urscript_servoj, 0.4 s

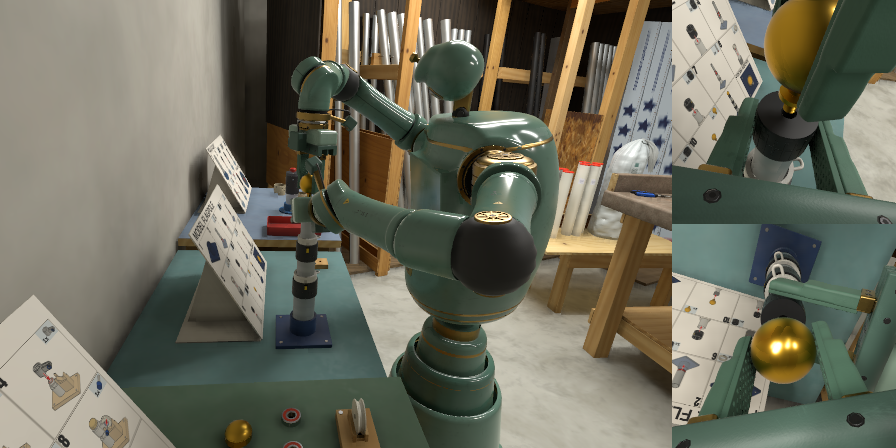R joints 130 -4 -99 79 -91 104 -167, 422 90 368, 0 0 -100, -57 82 0, 42. L joints 92 68 -92 131 126 -23 -34, 421 87 309, 22 -91 -34, -97 -24 1, 39. Torso joints 288. Base. Camera 433 919 575, -8 -94 -33, -100 6 7
servoj([2.2709, -0.0735, -1.7209, 1.3843, -1.5844, 1.8156, -2.9192]) # right
rq_move(157) # right
servoj([1.6120, 1.1889, -1.6037, 2.2915, 2.1951, -0.4018, -0.5955]) # left
rq_move(165) # left
set_torso([0.288])
set_base([0.000, 0.000, 0.0000])

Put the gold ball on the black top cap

servoj([2.2469, -0.0683, -1.7280, 1.4099, -1.5958, 1.7875, -2.8903]) # right
rq_move(180) # right
servoj([1.6122, 1.1886, -1.6046, 2.2909, 2.1947, -0.4024, -0.5951]) # left
rq_move(255) # left
set_base([0.000, 0.000, -0.0001])
